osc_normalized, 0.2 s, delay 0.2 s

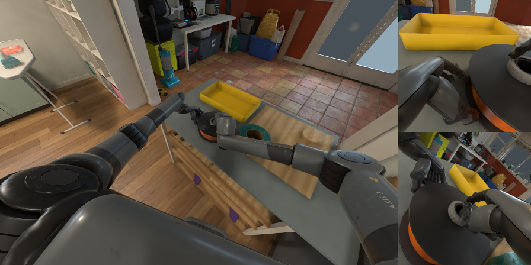R 625 88 876, 20 4 -98, 95 24 21, 0, tips 35 77 95, 29 109 121, 6 40 64, -13 38 59. L 688 209 814, -20 -60 -77, -97 23 7, 38, tips 18 -10 123, 27 -84 125, 6 -44 75, -13 -40 67. Base. Camera 119 26 1437, 59 20 -78, 32 -95 0

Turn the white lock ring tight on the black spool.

[-0.135, -0.029, -0.002, 0.000, 0.000, 0.000, 1.00, 0.000, 0.000, 0.000, 0.000, 0.000, 0.000, 0.000, 0.000, 0.000, 0.000, 0.000, 0.000, 0.000, 0.000, 0.000, 0.000, 0.000, 0.000, 0.54, 0.000, 0.000, 0.000, 0.000, 0.000, 0.000, 0.000, 0.000, 0.000, 0.000, 0.000, 0.000, 0.001, 0.000, -0.001]
